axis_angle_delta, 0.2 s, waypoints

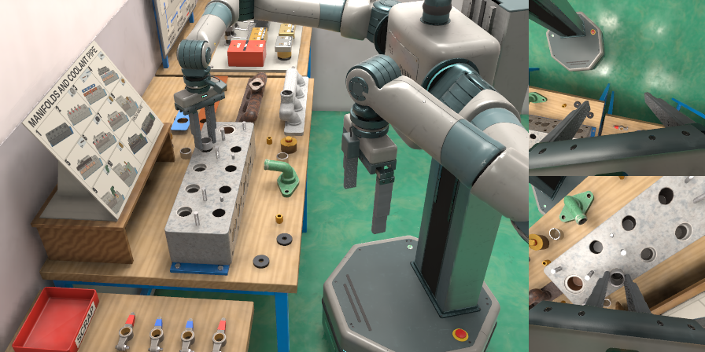R 620 -128 137, 0 -1 -100, 87 50 0, 35. L 354 401 289, 0 0 -100, -7 100 0, 128. Base. Camera 659 1167 970, -12 -79 -60, -98 18 -4

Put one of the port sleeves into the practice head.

right position: 0.1 -0.1 -0.4; gripper: 2.5
left position: 0.0 0.0 0.0
